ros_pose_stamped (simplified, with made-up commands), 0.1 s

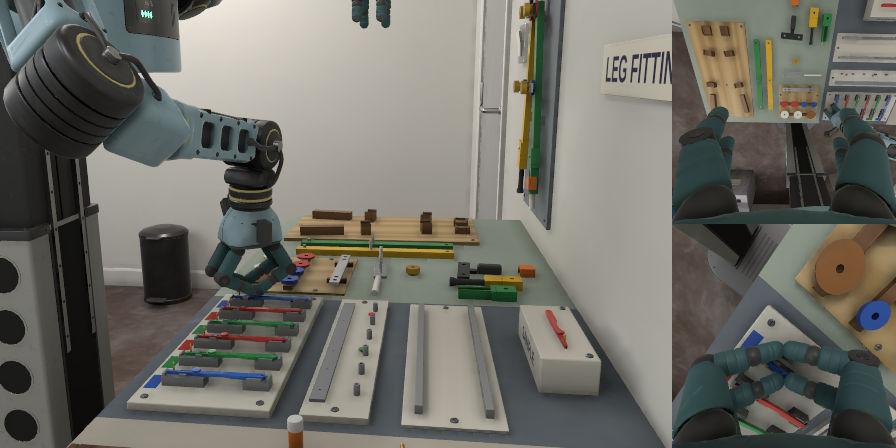R 276 -105 10, -6 6 -100, 77 64 -1, 0, tips 19 -7 108, 19 7 108, -19 8 109, -19 -8 109. L 434 126 409, 0 0 -100, 0 -100 0, 112, tips 19 66 131, 19 -66 131, -19 -66 131, -19 66 131. Base. Camera 515 -957 316, -13 97 -23, 99 13 -1
right_pose: {position: {x: 0.2762, y: -0.1049, z: 0.0097}, orientation: {x: -0.423, y: -0.905, z: -0.015, w: 0.040}}
right_gripper: {position: 0.0000}
right_thumb: {thumb_x: 0.0186, thumb_y: -0.0069, thumb_z: 0.1083}
right_index: {index_x: 0.0186, index_y: 0.0065, index_z: 0.1085}
right_middle: {middle_x: -0.0186, middle_y: 0.0080, middle_z: 0.1089}
right_ring: {ring_x: -0.0186, ring_y: -0.0078, ring_z: 0.1090}
left_pose: {position: {x: 0.4342, y: 0.1257, z: 0.4089}, orientation: {x: -1.000, y: 0.000, z: 0.001, w: 0.000}}
left_gripper: {position: 0.1117}
left_thumb: {thumb_x: 0.0186, thumb_y: 0.0661, thumb_z: 0.1310}
left_index: {index_x: 0.0186, index_y: -0.0661, index_z: 0.1310}
left_middle: {middle_x: -0.0186, middle_y: -0.0661, middle_z: 0.1310}
left_ring: {ring_x: -0.0186, ring_y: 0.0661, ring_z: 0.1310}
base: {forward: 0.0000, left: 0.0000, turn_left: 0.000}

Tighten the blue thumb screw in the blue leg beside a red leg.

right_pose: {position: {x: 0.2800, y: -0.1023, z: 0.0093}, orientation: {x: -0.526, y: -0.849, z: -0.025, w: 0.037}}
right_gripper: {position: 0.0015}
right_thumb: {thumb_x: 0.0186, thumb_y: -0.0099, thumb_z: 0.1084}
right_index: {index_x: 0.0186, index_y: 0.0095, index_z: 0.1085}
right_middle: {middle_x: -0.0186, middle_y: 0.0100, middle_z: 0.1079}
right_ring: {ring_x: -0.0186, ring_y: -0.0099, ring_z: 0.1080}
left_pose: {position: {x: 0.4342, y: 0.1255, z: 0.4089}, orientation: {x: -1.000, y: 0.000, z: 0.000, w: 0.001}}
base: {forward: -0.0001, left: 0.0000, turn_left: 0.000}
